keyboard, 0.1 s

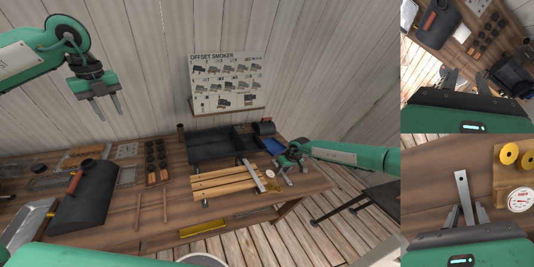R 465 663 430, 0 100 -1, -99 0 -16, 40. L -292 238 371, -1 100 0, 72 1 69, 42. Base. Head 6 41. Camera 676, 0 66 75, 100 0 0

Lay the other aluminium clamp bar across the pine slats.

R> f1 x40
